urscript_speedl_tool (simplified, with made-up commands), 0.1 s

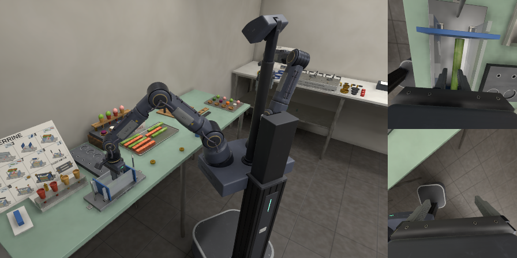R 501 573 1570, 0 100 0, 90 0 44, 110. L -363 829 904, -3 100 2, -82 -4 57, 24. Base. Camera 888, 2 50 86, 100 -3 0

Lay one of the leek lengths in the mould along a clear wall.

right: speedl(in_tool([0.000, 0.000, 0.000, 0.00, 0.00, 0.00]), a=5)
right: rq_move(0)
left: speedl(in_tool([0.008, -0.009, -0.001, 0.08, 0.05, 0.00]), a=5)
left: rq_move(198)
set_base([0.000, 0.000, 0.00])
